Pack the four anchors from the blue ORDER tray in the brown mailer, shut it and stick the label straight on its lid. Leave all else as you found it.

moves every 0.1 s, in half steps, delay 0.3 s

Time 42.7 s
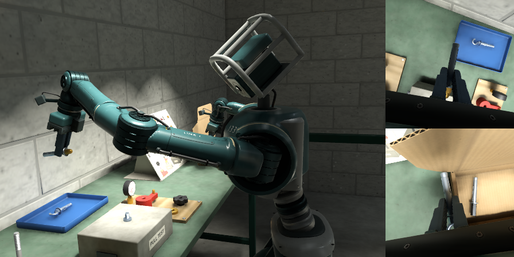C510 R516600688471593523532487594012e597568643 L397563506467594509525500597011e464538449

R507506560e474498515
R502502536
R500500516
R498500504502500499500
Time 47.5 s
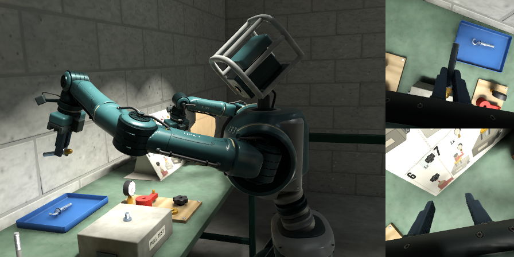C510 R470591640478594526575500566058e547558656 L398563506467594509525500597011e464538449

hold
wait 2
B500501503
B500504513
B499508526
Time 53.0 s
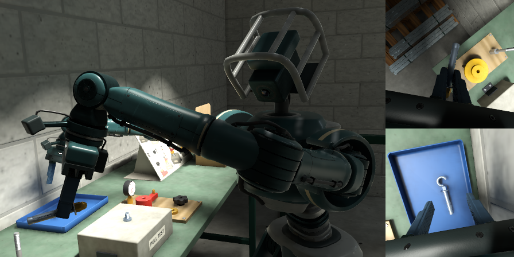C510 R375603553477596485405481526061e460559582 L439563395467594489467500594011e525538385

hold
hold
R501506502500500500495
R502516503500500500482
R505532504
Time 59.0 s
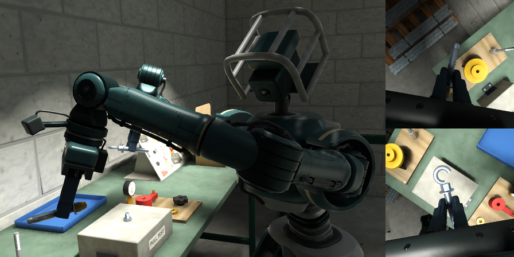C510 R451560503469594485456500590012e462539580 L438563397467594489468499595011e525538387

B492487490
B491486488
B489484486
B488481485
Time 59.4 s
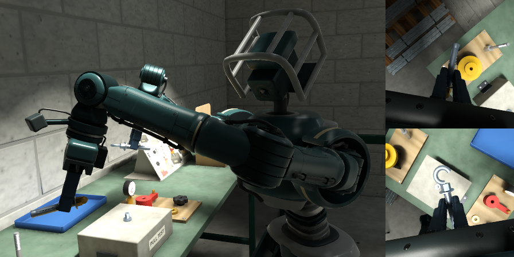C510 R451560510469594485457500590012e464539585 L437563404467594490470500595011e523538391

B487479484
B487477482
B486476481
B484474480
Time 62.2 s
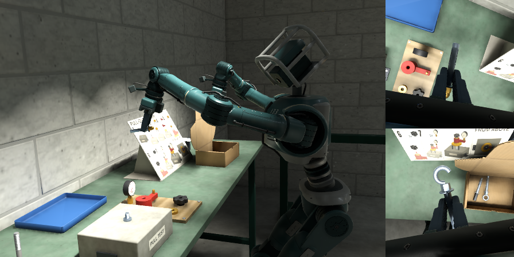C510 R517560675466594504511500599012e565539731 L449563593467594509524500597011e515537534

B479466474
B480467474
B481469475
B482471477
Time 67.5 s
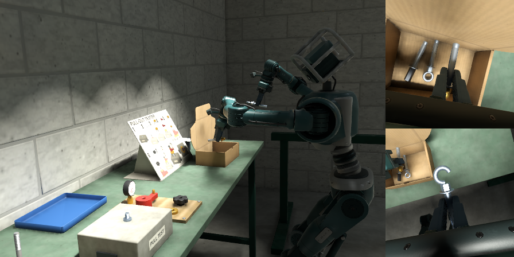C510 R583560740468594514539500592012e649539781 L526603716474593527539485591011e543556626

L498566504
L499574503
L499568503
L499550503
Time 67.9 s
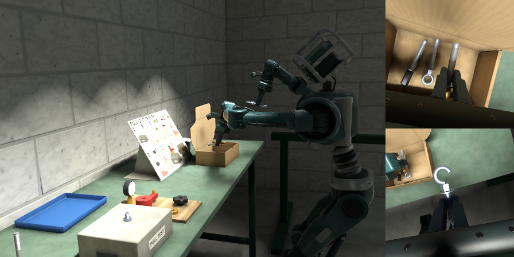C510 R583560740468594514539500592012e649539781 L525613716474593527539485591011e543561627

L501530502502500499515
L500514500
L499504498500500500500
hold
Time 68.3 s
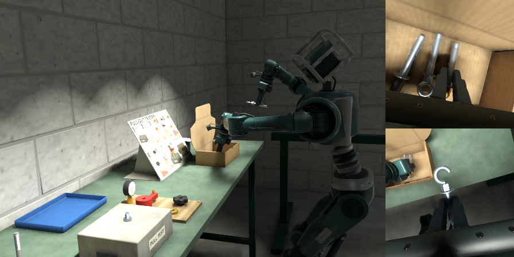C510 R583560740468594514539500592012e649539781 L525624717474593527539484591013e543567627

hold
hold
R492506498 L502488499
R480516493 L503474498
R462530487499500498500 L503450498
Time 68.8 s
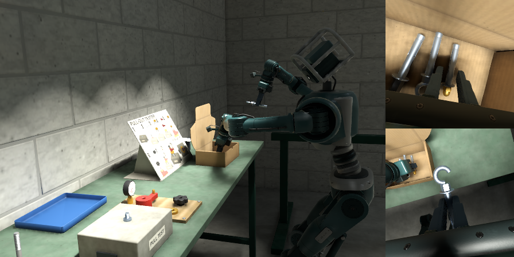C510 R583560740468594514539500592012e649539781 L525625717474593527539484591026e543567627

R445542481 L504430495500500500505
R434554478499500498500 L502418483498502501500
R428558475498502497500 L496416465497504502510e493450472
R425560474 L485428442495506503500e491452452
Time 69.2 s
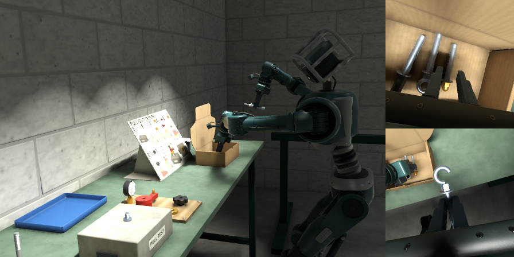C510 R577566737469594513539500592012e642540780 L526617716474593527539484591027e543562626

R423560475501500497500 L474446423493506504510e490468439
R423560475501500497500 L463458417490506503500e492480435
R422558474499500498500 L455460419490508503506e496478438
R425560474497500499500 L449462423490508503500
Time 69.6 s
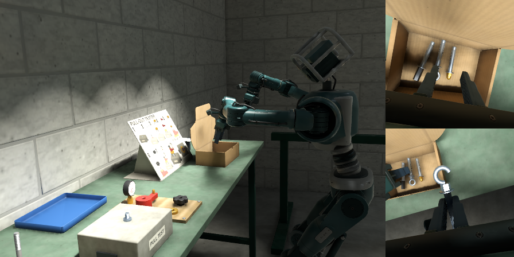C510 R561579732472595512540500592012e628544775 L524600707473593526542488590046e541553616

R426560476499500498500 L443464426491506505503
R431556477499500498500 L444468435493506504500
R439548478499500498500 L450472446494506501500
R456532484 L463480461495504503500
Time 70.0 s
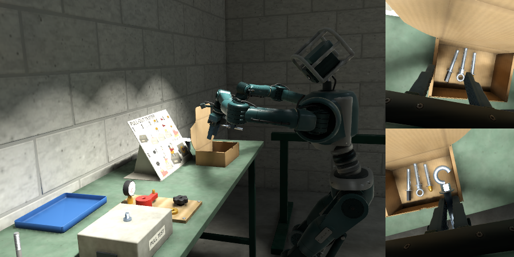C510 R544592726474596511540500592012e614549767 L513591689472594521547495588059e540549603

R474520492 L477488476497502502500
R487508498 L490494490
hold
hold
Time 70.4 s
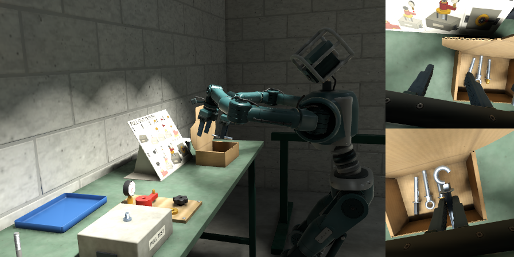C510 R533602722476597511540500592012e607553760 L504586678471594518551499586059e541548597

hold
hold
hold
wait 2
R506508503
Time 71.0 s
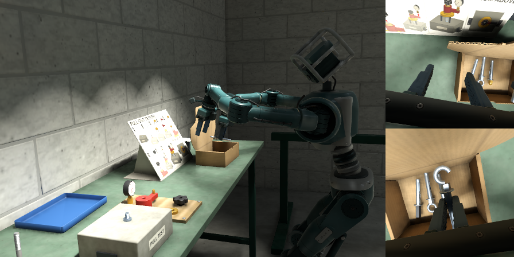C510 R532602722476596511540500592012e606553760 L503585678471594517551500586059e541548597

R511520507 L500502500
R509544508
R503566505 L500500500
R498576504
R497570502
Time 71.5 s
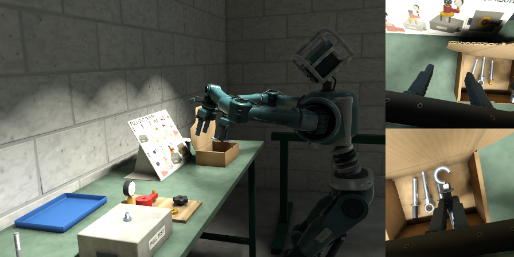C510 R534607723476596511540500592012e608556761 L503585678471594517551500586059e541548597

R498550501
R500530500500500500515
R500514500
hold
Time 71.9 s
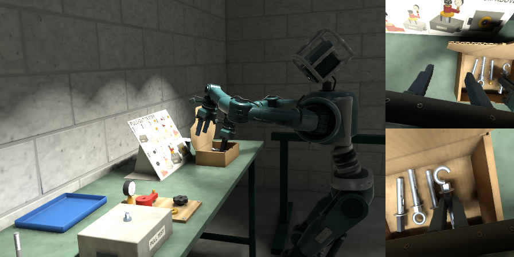C510 R533622723476596511540500592012e607563761 L503585678471594517551500586059e541548597

hold
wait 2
R502488499 L500498500500504500500
R502472499 L497496499501510502500
R503448498 L495494499501520502500
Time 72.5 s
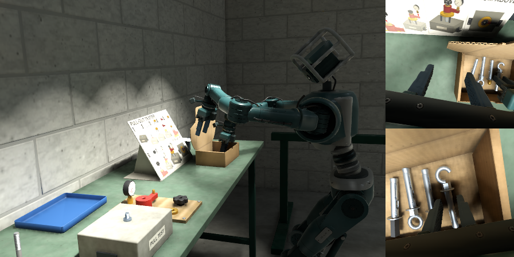C510 R533624723476596511540500592027e607564761 L503585678471594517551500586059e541548597

R507428496500500500503e505460504 L493492500501528502500
R511414498499492498500e507448505 L492488498502532503500
R515410503502484499504e511454507 L492486498501536506500
R516426507502476499500 L492486498500536504500
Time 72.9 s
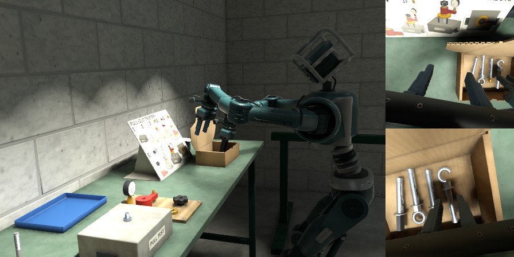C510 R534615723476596511540500592027e608558762 L502584678472594521560500580059e541548596

R514446513502468499504 L490486499502536503500
R510460517502466499500 L490488499502538503500
R506466522502466499504 L492488498502538503500
R502468524502464499500 L492488498502536503500
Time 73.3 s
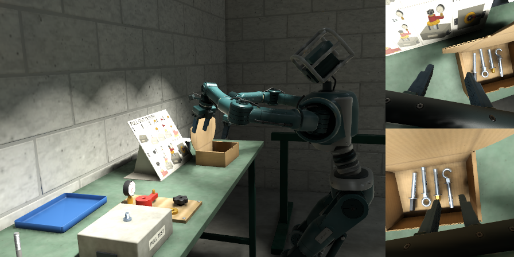C510 R537598724475596508526499597038e612551765 L500581677476593529579502561059e541549594

R502470527502464499504 L492488498502536503500
R500470528504466500500 L492488498502536503500
R499470531504466500503 L492486498502536503500
R498470532502466499500 L494486497502536503500
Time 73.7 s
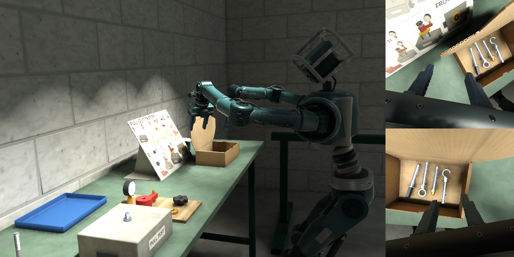C510 R538590729474596502499497600046e616549768 L498579677483592536593503536059e541550593

R497470530502466499504 L494488497500536504500
R495472531503464501500 L492488498500538504500
R496472533503464501503 L492486498502538503500
R496472533503466501500 L494488497502534503500
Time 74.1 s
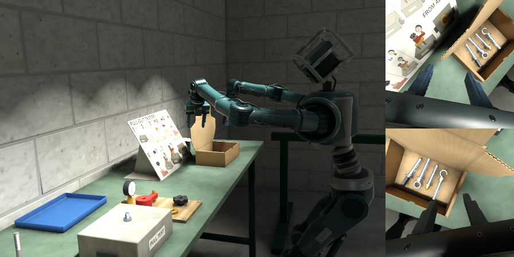C510 R538585735474597498476495597049e618548769 L497576676491591540599505512059e541550594

R495474531503466498500 L495490496502530503500
R493476532503466498500 L496492498501522502500
R491476533503464501504 L497496499501512502500
R490480534503464501500 L498498501
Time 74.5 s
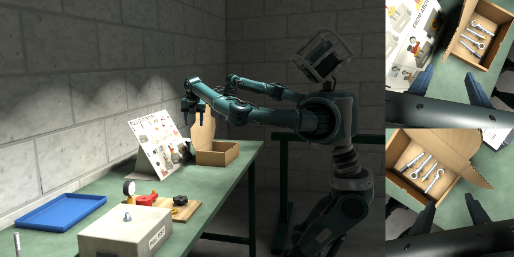C510 R537578743475597492448493585056e618546769 L495573675501591542598508482059e541549599

R487486533503466501500 L500500500500502500500
R483492531503468501500 L500500500
R484494528504472500500
R489496520503480501500
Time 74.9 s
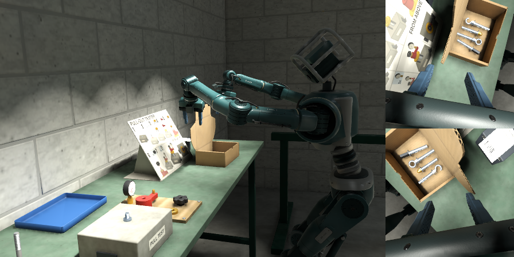C510 R535573750478597488429492570060e617545768 L495572675504590543596509474059e541549600

R492498514502488499500
hold
hold
hold
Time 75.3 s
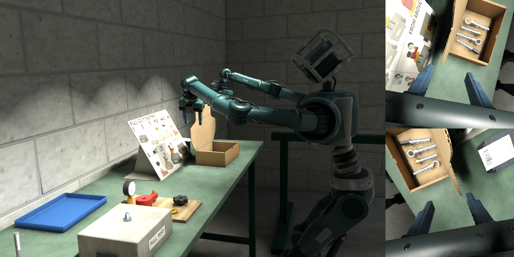C510 R532572756481597485416491553060e612543764 L495572675504590542596508473059e541549600

hold
R498508501 L498508501
R497518499 L498518504
R495532496 L499530510
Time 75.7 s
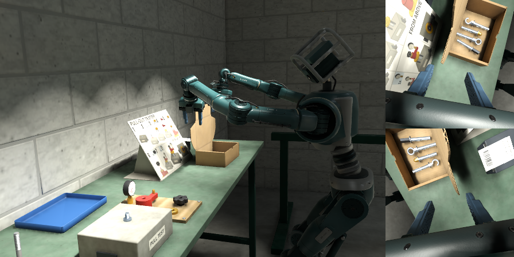C510 R531572756482597486415492552060e612543763 L495572675504590542596508473059e541549600

R493542495500500500497 L500540516500500500497
R493546495 L500544521
R492544493 L502540520
R493534495 L502532515
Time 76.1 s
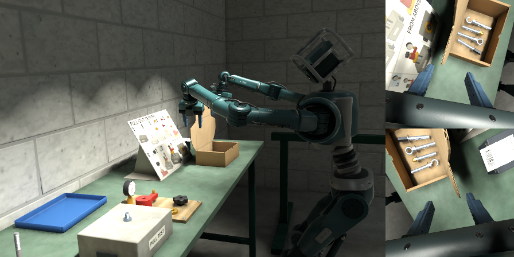C510 R530578756482597486415492552057e612546764 L495578677504590542596508473056e540552601

R495522496 L501520509500498500500
R499510498 L500510504
hold
R500500500
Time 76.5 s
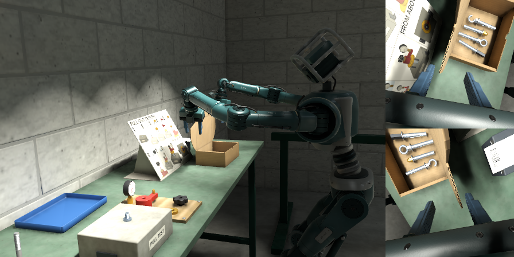C510 R529586754482597486415492552057e612550765 L495586681504591542596508473056e540555602

R499500498500500500460 L500500500500500500460
R499500498500500500460 L500500500500500500460
R500500500500500500460 L500500500500500500460
R500500500500500500460 L500500500500500500460
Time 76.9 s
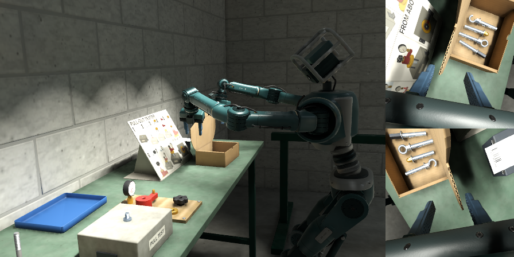C510 R529586754482597486415492552055e612550765 L495586681504591542596509474050e540555602

R500500500500500500463
hold
hold
hold
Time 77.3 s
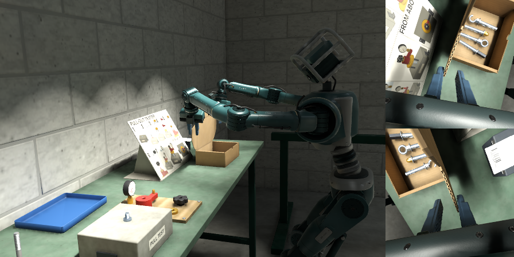C510 R529586754482597486415491552023e612550765 L495586681504591542596509474018e540555602

hold
L500498500500500500500
hold
hold
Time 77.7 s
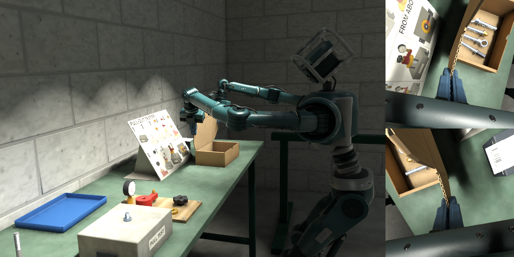C510 R529586754482597486415492552002e612550765 L495586681504591542596508473002e540555602

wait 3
L499496498
hold
hold
L500498500
R501500502501502502507 L500498500500498500507
R502500499501506502500 L502498499500494500500
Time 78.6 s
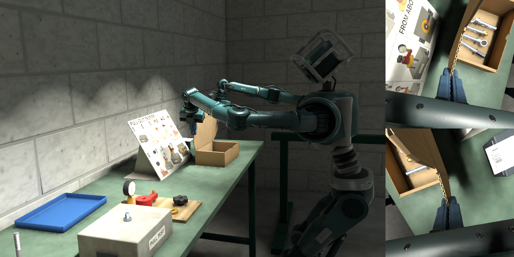C510 R529586754482597485415492552002e612550765 L495586681504591542596509473002e540555602

R503500498499510503500 L504498500502490499500
R504500495498518501500 L508500498502482499500
R508500493498526501500 L512500497502474499500
R510502490498532501500 L515500498503468498500
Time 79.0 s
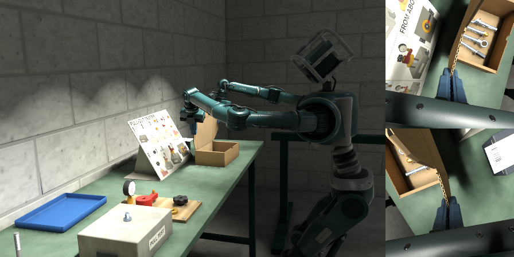C510 R529586754481597486417491555003e613551766 L495586681502591542597509477002e540555601

R512502489497534502500 L518500499503466498500
R510502490497536502500 L519500501503464498500e502492476
R509502488497536502500 L517500502502464496500e505490476
R508502486497536502500 L518500503502464496500
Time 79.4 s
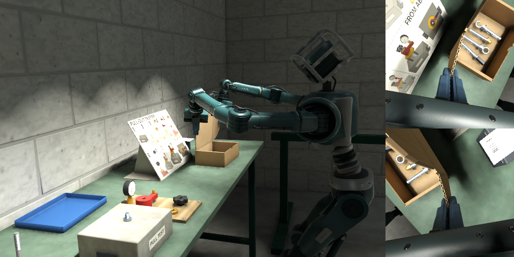C510 R531586752477597489432492573003e616551769 L498586680493590544600508499002e540556594

R508502486497536502500 L516500504503464498500
R506502487497536502500 L516500504503464498500
R505502485497536502500 L516500504503464498500
R505502485498536504500e506490503 L516502507503464498500
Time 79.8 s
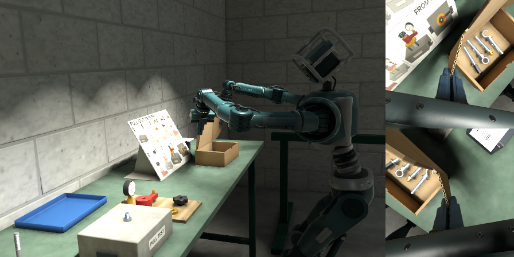C510 R533587749474596494454493589003e619551771 L502586681482589543596507527002e541554590

R505504485498534504500 L516502507503464498500
R505504485498534504500 L516502507504464500500
R504504484499536505500 L517502509504464500500
R504506484498536508500 L517502509505464501500
